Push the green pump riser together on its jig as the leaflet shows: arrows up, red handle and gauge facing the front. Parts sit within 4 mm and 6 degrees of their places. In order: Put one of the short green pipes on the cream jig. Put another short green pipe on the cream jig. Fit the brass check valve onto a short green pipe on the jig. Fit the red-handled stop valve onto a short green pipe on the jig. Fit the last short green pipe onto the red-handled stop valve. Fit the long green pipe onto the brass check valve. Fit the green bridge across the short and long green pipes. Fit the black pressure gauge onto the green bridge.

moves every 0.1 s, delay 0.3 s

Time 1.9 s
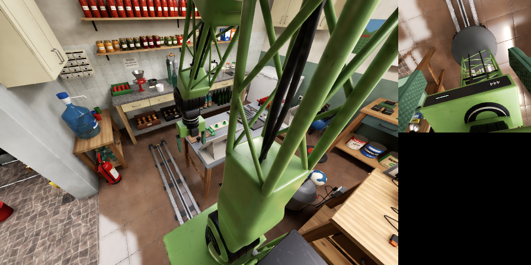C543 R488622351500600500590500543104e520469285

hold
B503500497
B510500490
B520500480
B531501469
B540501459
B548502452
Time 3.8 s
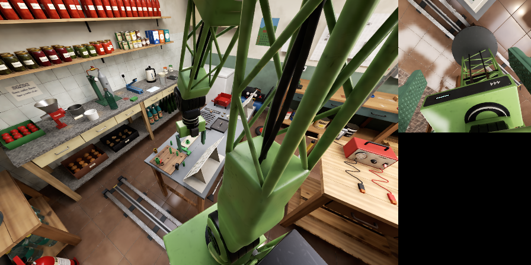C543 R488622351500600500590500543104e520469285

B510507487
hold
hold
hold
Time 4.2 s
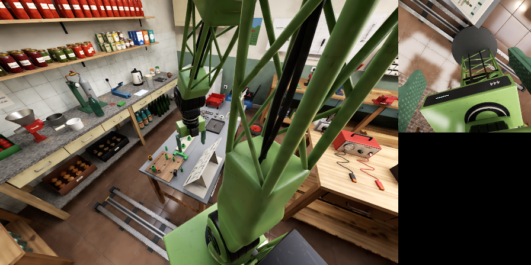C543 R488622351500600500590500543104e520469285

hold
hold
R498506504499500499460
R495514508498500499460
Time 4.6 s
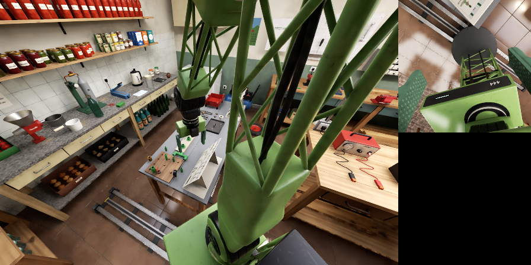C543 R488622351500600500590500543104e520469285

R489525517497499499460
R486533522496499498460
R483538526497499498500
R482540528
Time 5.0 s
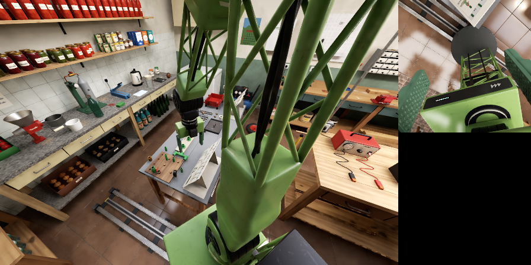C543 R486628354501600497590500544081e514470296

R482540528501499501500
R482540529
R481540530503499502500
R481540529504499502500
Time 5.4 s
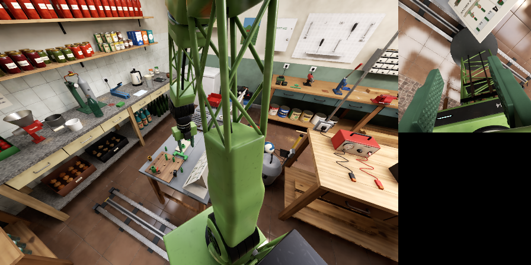C543 R478645366503600494589500545054e499478325

R481540529505499502500
R481541530506499503500
R481541530506499504500
R482541530506499504500
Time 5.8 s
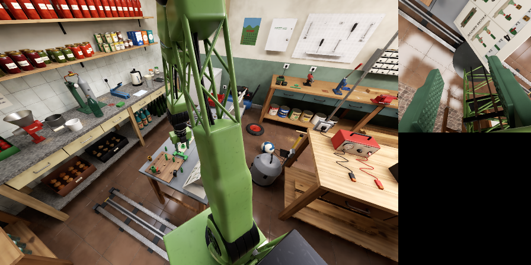C543 R470663379501600499589500546054e486489348

R482541530507499503500
R481541530508500504500
R481541529508500504500
R482541529507499504500
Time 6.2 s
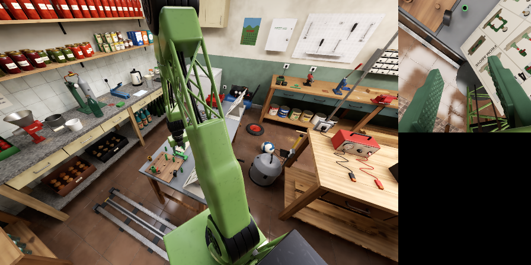C543 R462681392496600507588500547054e475504368

R482541529508499504500
R482542529508500505500
R483542528508500504500
R483543528507500504500
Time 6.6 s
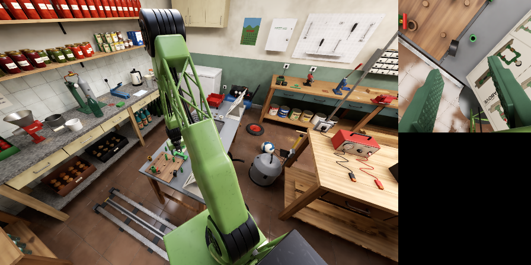C543 R454699404491598518588500548054e465522385

R484543526507500504500
R484544526507500504500
R485544525507500504500
R486544523506499503500
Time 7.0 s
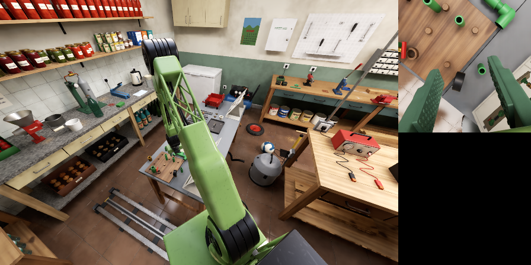C543 R447718416485595527588500548054e456543399

R488542520505499503500
R490538516504500502500
R494528511
R496518507502500501500
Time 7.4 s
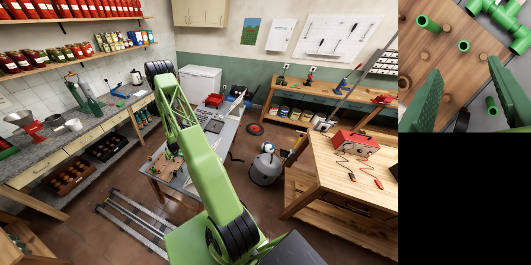C543 R441738426481592534587500549054e450564410

R499509503
hold
hold
hold
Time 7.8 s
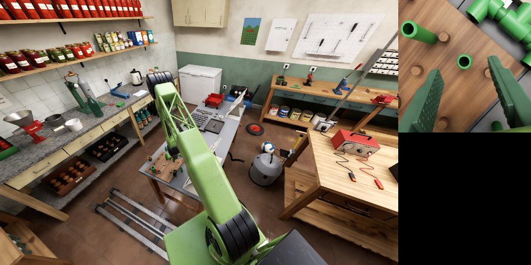C543 R439747429480591537587500549054e447574414

R497509504500500500496
R495518508
R495521509
R496517508
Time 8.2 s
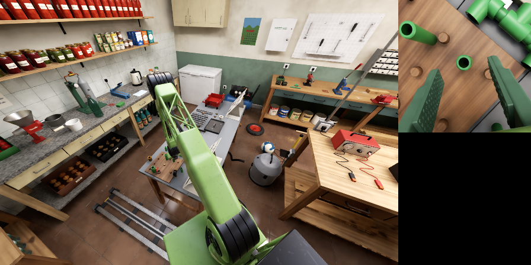C543 R438748430479591537587500549051e447576415

R496514507
R497512505
R498508504
R499505502
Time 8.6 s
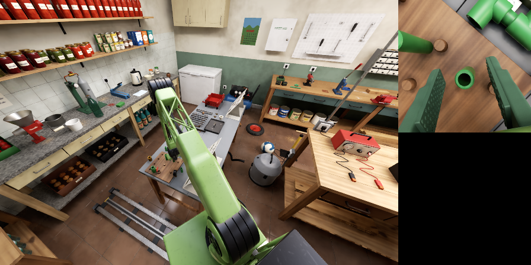C543 R437756434480591537587500549050e445584417

hold
hold
R500500500500500500460
R500500500500500500460
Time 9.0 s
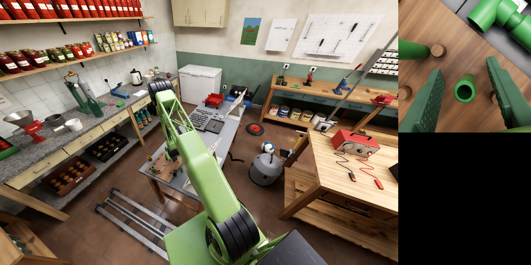C543 R436759435480591537587500549050e445586418

R500500500500500500460
R500500500500500500460
hold
hold
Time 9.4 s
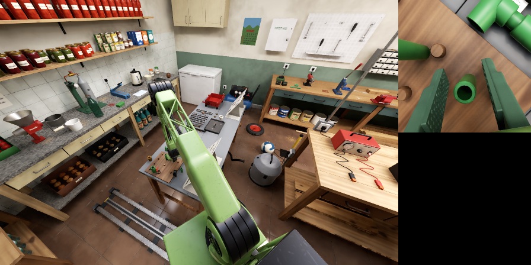C543 R436759435480591537587500549027e445586418

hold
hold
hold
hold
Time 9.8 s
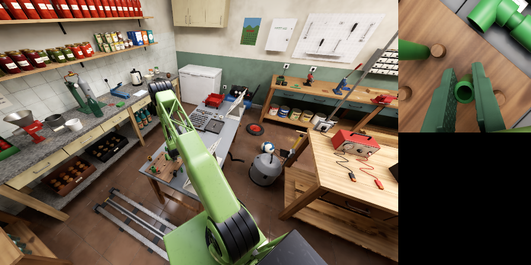C543 R436759435479591537587500549018e445586418

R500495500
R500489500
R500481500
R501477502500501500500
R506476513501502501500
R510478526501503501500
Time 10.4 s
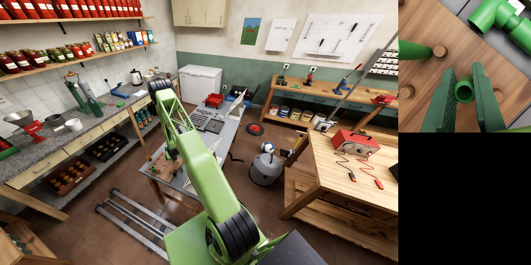C543 R436754435479591537587500549019e446581417

R515482537500504500500
R517487541500505500500
R518491544500505500500
R519494545500505500500
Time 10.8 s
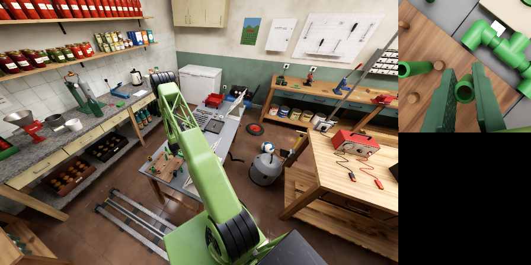C543 R440745445481590538589500545019e454572417

R519497545500505500500
R518500543500505499500
R516504538500504499500
R514507532500503500500
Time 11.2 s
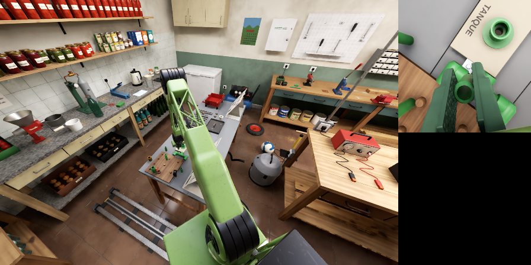C543 R448742464483590539593501538018e466571421

R509508522
R505508512501501500500
R502505503
R500502501500501500500
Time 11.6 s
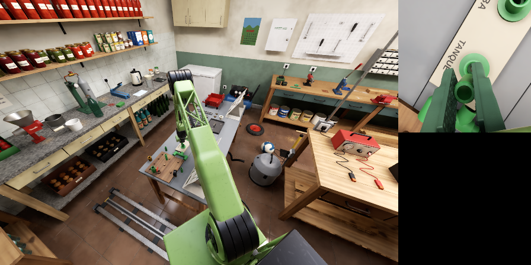C543 R454745478486591540594500534018e472575426

R500500500
hold
hold
hold
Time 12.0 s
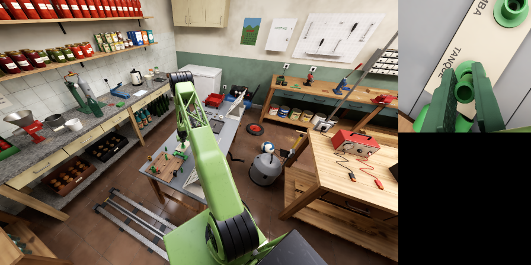C543 R454746479486591540595500532018e472577427

R500501500
R500503499
R500505499
R500506500
R500505500
R500505500
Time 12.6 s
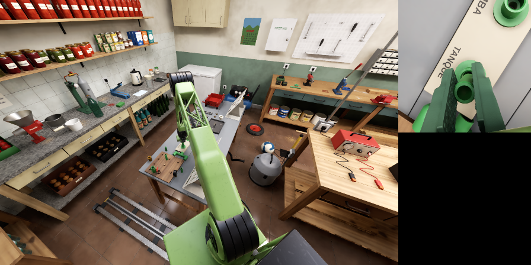C543 R454747479486591540595500532018e472578427

R500505500
R500505500
R500505500
R500507499
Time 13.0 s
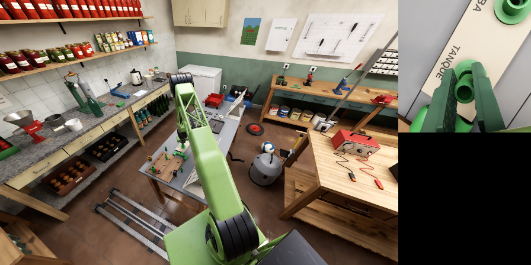C543 R454750479486591540595500532018e472580428

R500509499
R500511498
R501508498
R501505498
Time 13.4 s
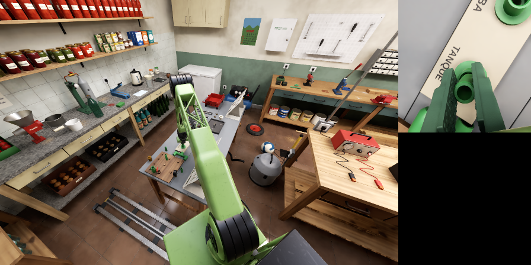C543 R454751479486590541595500532018e472582428

R501504498
hold
R501504498
hold
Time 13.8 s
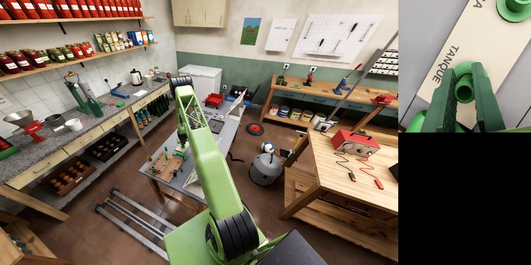C543 R454753479486590541595500532018e471583429

hold
R500502499
R500501500500500500526
R500500501
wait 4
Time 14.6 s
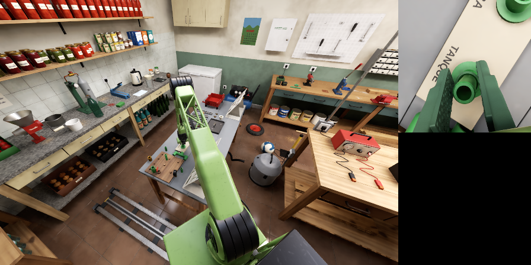C543 R454753479486590541595500532041e471584429

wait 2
R500495498
R501490495
R502484492
R502480491500499500500
R494474489501497500500
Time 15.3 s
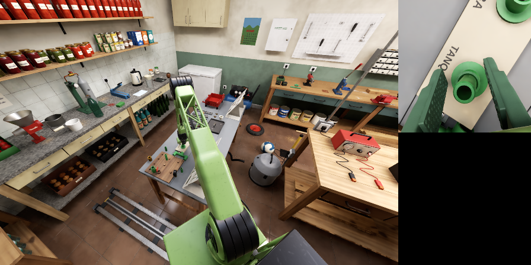C543 R454752479486590541595500532044e472581428

R484472487501494501509
R470478485501490501500
R460487484501487500500
R453495485502485500500
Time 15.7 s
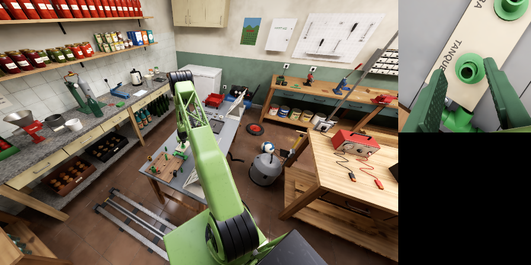C543 R453742474484590541594500535044e471571423

R452501486502484501500
R454510489501485502500
R456516491501486502500
R464520494501489501500
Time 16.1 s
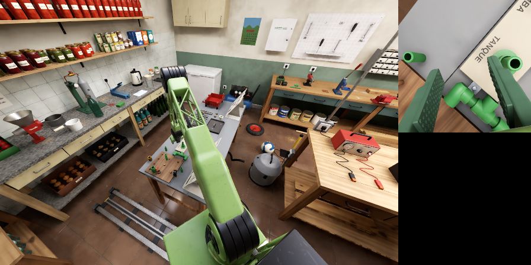C543 R435737468476589539585499553053e460569418

R473521498501492501500
R484518501500495501500
R492514501500497501500
hold
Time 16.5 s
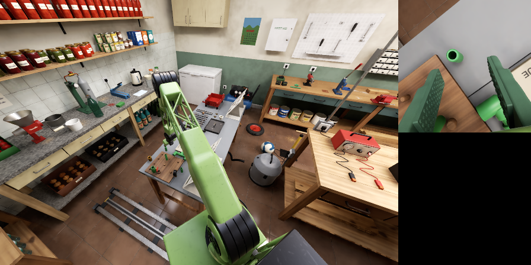C543 R418744464467588535573500568053e451578418

R500502500
hold
hold
R496509504500500499497
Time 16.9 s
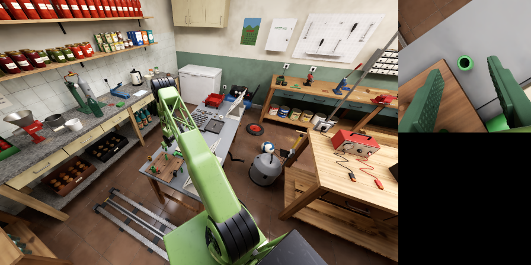C543 R415749465465587534570500571053e449581419

R493518507
R492521508
R494517507
R495514506
R496512505
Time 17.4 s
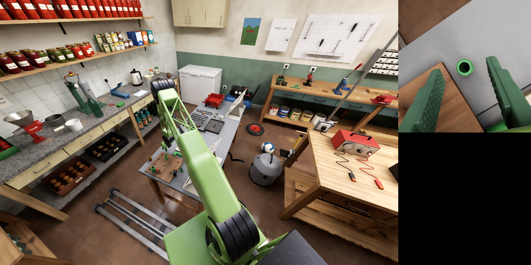C543 R413754466466588534570500571050e448588420

R497508503
R498505501
R499502501
hold
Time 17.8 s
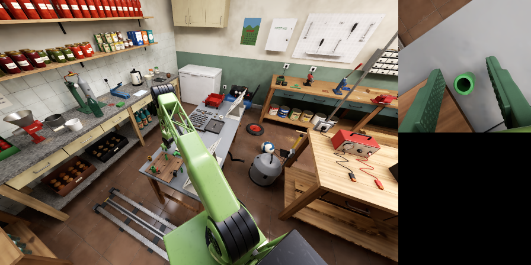C543 R411760469466588534570500571050e446593421

R500500500500500500460
R500500500500500500460
R500500500500500500460
R500500500500500500460
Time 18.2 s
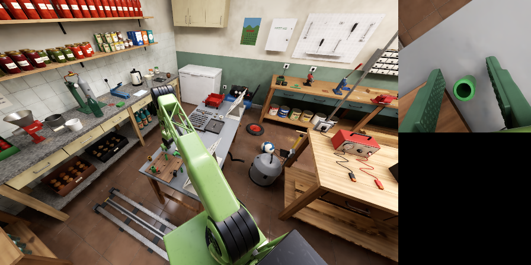C543 R410761469466588534570500571050e446594421

R500500500
hold
hold
hold
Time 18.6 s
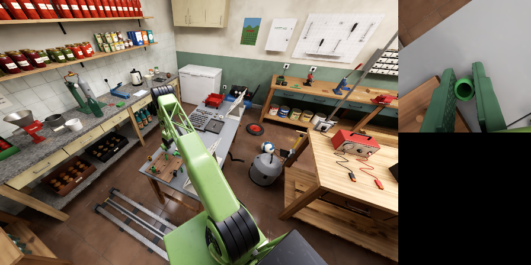C543 R410761469466588534570500571019e446594421

R500494500
R500487500
R501479501500501500500
R505475503500502500500
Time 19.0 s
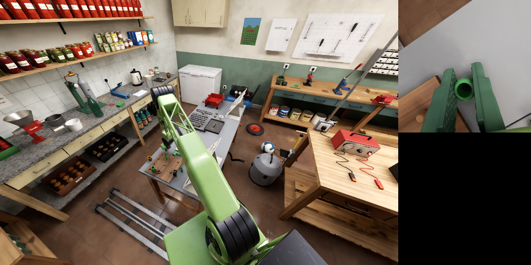C543 R410760469466588534570500571018e446593421

R517475511501504500500
R530477520501507500500
R539483526500510500500
R542487528500512499500
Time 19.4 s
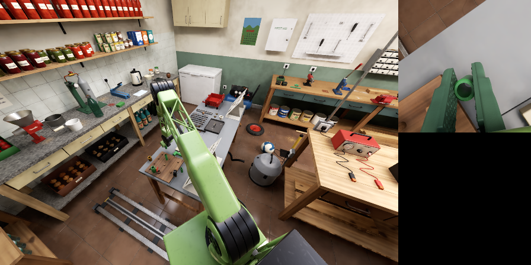C543 R414750472467587536573499569018e450584420

R544491528500513499500
R545492529500514499500
R546494529500514500500
R545496529500513500500
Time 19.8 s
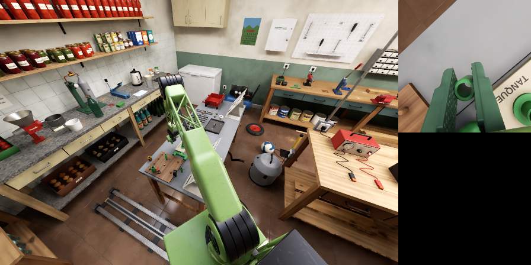C543 R431744483474588541583499555018e462579423

R545498530500513500500
R544499529500512500500
R540502526500510500500
R535505522500509500500
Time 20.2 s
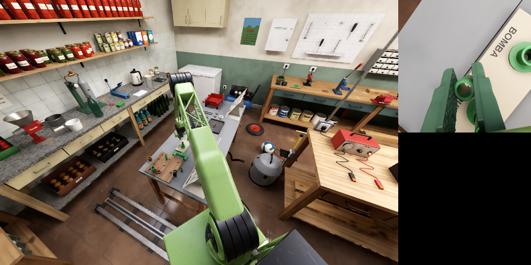C543 R451742496483588545593499537018e475579428

R524508516500506501500
R513509508500503500500
R506506503
hold
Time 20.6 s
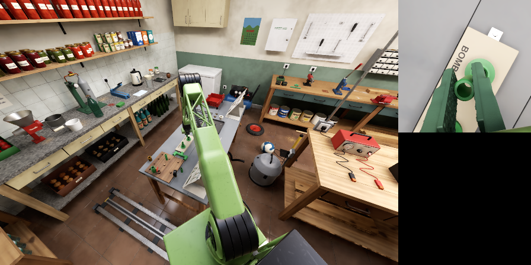C543 R466744506488588546597500525018e485582432

hold
hold
hold
R500502500
